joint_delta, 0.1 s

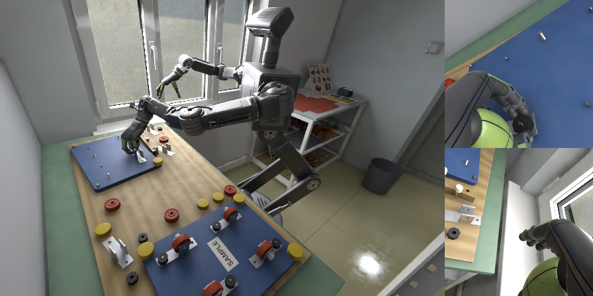R joints 52 72 -41 113 68 -73 27, 480 -337 175, -1 0 -100, 99 16 -1, 96, tips 15 -12 123, 21 106 124, 4 106 125, -13 107 122, -28 104 102. L joints 74 2 -82 56 36 -94 102, 620 52 45, 1 0 -100, -66 -75 0, 18, tips 15 -30 124, 24 -61 125, 7 -65 125, -10 -40 65, -21 -40 58. Torso joints 341. Base. Camera 364 882 565, -16 -84 -52, -99 14 8

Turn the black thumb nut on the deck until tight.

R500501500500501501500500t500500500i500500500r500500500l500500500 L500505499509500502494484t504469487i497515495m499518492r500500497l501500498 B500500500
